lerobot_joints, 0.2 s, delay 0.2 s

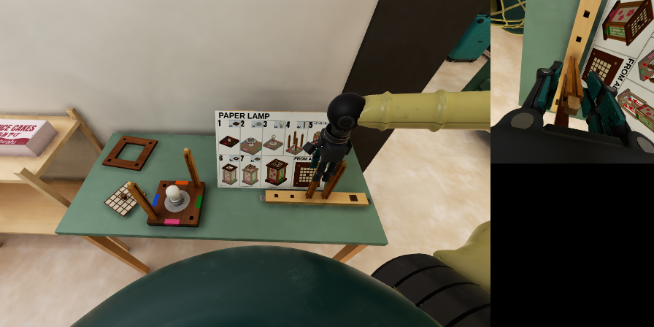R joints 144 77 27 140 -90 -75 -17, 461 -356 189, 0 0 -100, 96 -28 0, 40. Torso joints 664. Base. Head -15 52. Camera 123 -20 746, 60 -16 -78, -25 -97 0
{"j1.pos": 144.0, "j2.pos": 76.7, "j3.pos": 26.7, "j4.pos": 139.7, "j5.pos": -90.4, "j6.pos": -75.3, "j7.pos": -17.1, "grip.pos": 36, "t1.pos": 664.0, "forward.pos": 0.0, "left.pos": 0.0, "turn_left.pos": 0.0, "pan.pos": -14.7, "tilt.pos": 51.6}

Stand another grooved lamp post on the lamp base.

{"j1.pos": 143.9, "j2.pos": 76.6, "j3.pos": 26.7, "j4.pos": 139.7, "j5.pos": -90.4, "j6.pos": -75.2, "j7.pos": -17.1, "grip.pos": 0, "t1.pos": 664.0, "forward.pos": 0.0, "left.pos": 0.0, "turn_left.pos": 0.0, "pan.pos": -14.7, "tilt.pos": 51.6}
